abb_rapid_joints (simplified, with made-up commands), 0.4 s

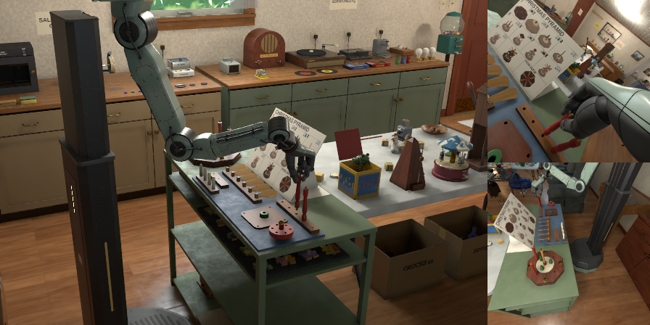R joints 42 15 95 33 -85 -52, 564 -262 976, 7 1 -100, 96 25 7, 7, tips 20 44 148, 31 70 149, 8 70 150, -13 50 70. Torso joints 786. Base. Camera -529 -1707 1772, 47 79 -38, 86 -51 1
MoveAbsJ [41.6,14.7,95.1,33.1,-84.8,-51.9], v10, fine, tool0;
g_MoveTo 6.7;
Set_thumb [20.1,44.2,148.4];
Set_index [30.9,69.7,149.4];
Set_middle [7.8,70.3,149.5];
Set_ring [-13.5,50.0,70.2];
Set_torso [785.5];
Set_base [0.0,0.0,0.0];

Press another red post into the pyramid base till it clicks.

MoveAbsJ [41.2,14.7,96.7,32.9,-85.9,-50.8], v30, fine, tool0;
g_MoveTo 0.0;
Set_thumb [21.2,58.7,143.7];
Set_index [29.5,62.6,146.9];
Set_middle [7.5,62.6,146.1];
Set_ring [-13.5,51.2,67.7];
